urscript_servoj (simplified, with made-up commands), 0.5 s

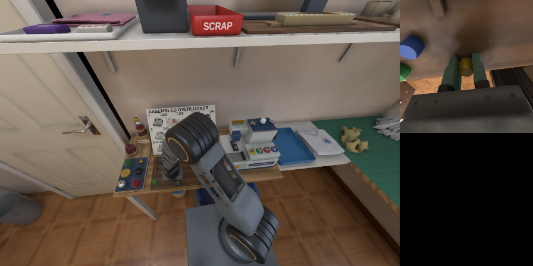R joints -41 38 120 0 22 43, 348 248 23, 0 0 -100, -3 -100 0, 22. Torso joints 521. Base. Camera 19 155 749, 68 -10 -73, -14 -99 0
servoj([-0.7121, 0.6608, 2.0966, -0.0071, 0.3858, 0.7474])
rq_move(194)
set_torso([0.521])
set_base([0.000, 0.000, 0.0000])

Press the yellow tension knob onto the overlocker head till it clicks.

servoj([-0.5974, 0.4409, 2.2126, -0.0057, 0.4893, 0.6313])
rq_move(255)
set_base([0.000, 0.000, 0.0003])
